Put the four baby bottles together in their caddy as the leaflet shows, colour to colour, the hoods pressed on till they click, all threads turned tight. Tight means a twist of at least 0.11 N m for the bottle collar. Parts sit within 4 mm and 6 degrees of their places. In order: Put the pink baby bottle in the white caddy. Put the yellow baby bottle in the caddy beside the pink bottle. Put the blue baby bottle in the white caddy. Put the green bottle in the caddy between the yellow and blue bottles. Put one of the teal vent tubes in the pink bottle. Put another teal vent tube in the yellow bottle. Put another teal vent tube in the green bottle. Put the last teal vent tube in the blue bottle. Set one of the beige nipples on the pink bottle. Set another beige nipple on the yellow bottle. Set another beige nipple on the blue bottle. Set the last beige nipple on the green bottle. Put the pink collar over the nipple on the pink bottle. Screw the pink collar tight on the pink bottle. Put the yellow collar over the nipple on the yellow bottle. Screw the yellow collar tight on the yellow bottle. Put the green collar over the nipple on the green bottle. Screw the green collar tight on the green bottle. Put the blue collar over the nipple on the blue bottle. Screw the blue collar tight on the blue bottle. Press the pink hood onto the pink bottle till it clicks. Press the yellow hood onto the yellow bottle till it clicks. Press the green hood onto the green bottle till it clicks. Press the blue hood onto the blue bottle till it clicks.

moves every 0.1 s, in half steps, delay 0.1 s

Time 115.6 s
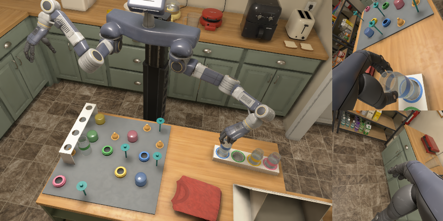C547 R360675498500600500430500429096t515488623i521606624m504606625r487607622l472604602e424669485 L597739427500600499598501518037t515480624i524428625m506427625r489457556l478459551e603706498

L500544504
L498534504498500499500
L498520504
L498510504
hold
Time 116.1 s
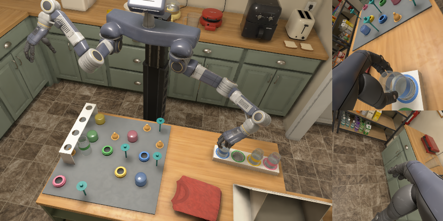C547 R360675498500600500430500429096t515488623i521606624m504606625r487607622l472604602e424669485 L597749427498600497598502518037t515480624i524428625m506427625r489457556l478459551e601712500

hold
hold
L499500502t502481496i498510498m500509498
L499498502500502500500t501494499i499503499m500503499
Lt500501500i500499500m500499500
L499498502500502500500t500502500i501498500m500498500
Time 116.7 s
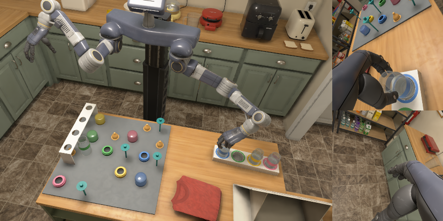C547 R360675498500600500430500429096t515488623i521606624m504606625r487607622l472604602e424669485 L597749427498600497599502517039t515481624i524427625m506427625r489457556l478459551e601712500

Lt500502500i500497500m500497500
Lt500503500i500496500m500496500
Lt500504500i500496500m500496500r500501502l501501504
L498498504t500503500r501502506l500501503
L498494504t500504500i500496500m500497500r500501504l501502505
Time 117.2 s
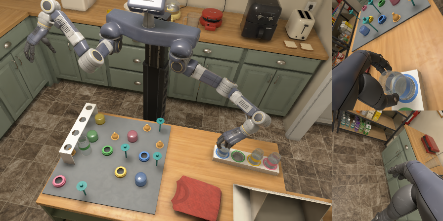C547 R360675498500600500430500429096t515488623i521606624m504606625r487607622l472604602e424669485 L597749427498600497599502516049t515486624i524422625m506421625r490458558l478459553e601712499

L498478504m500497500l500501503e504486500
L495458502500498500500r500500502e507476499
L475446502502490501500l501500502
L450446499502484501500r500500502l501500502
L415458494502476501500r500500502
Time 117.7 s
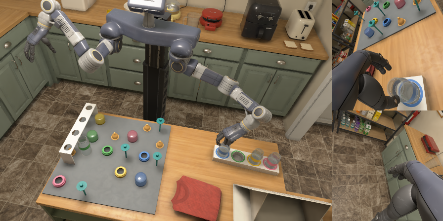C547 R360675498500600500430500429096t515488623i521606624m504606625r487607622l472604602e424669485 L594740427498600498598502521056t515489624i524418625m506418625r490459563l478461557e602709500

L388472491504468500500r500500502l500500502e497522512
L377482490505464502500r500500502e497518507
L374492491505462504500
L373496490505460504500r500501501
L373498490505460504500e489512480
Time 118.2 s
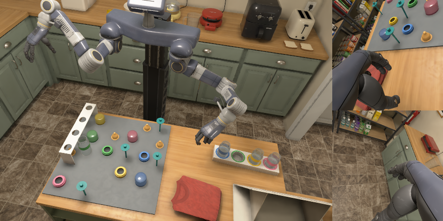C547 R360675498500600500430500429096t515488623i521606624m504606625r487607622l472604602e424669485 L563734424497600502586501551056t515489624i524418625m506418625r490459565l478461559e602714503

L374498491505458504500e489502471
L374498491505458504500e486498458
L373498490504456506500e479492444
L373498490504456506500e472486430
L374498491502456505500
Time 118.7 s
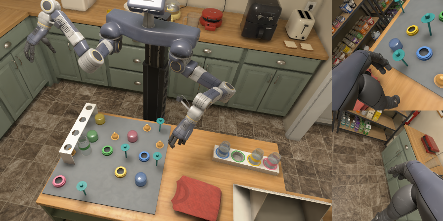C547 R360675498500600500430500429096t515488623i521606624m504606625r487607622l472604602e424669485 L524734420492600505556501583056t515489624i524418625m506418625r490460566l478461559e596713488

L374498491502456505500
L374498491503456508500
L375498489501458507500e413478401
L377498490501458507500e397478407
L376498492501460507500e382480416
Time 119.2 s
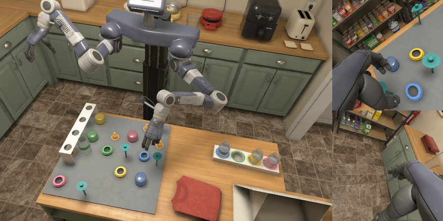C547 R360675498500600500430500429096t515488623i521606624m504606625r487607622l472604602e424669485 L493734417486599503523501597056t515489624i524418625m506418625r490460566l478461559e581709467

L374500493499462506500e370482428
L375502494499464506500e361484443
L386504494499468506500e370488463
L401508495498472504500e385490478
L431514497498480504500e416496491
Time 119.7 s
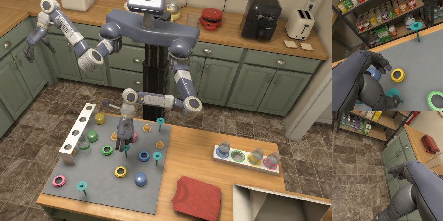C547 R360675498500600500430500429096t515488623i521606624m504606625r487607622l472604602e424669485 L459735414480598498489500599056t515489624i524418625m506418625r490460566l478461559e546704449

L461516500499490502500
L487510500499496502500
L499502502
hold
hold
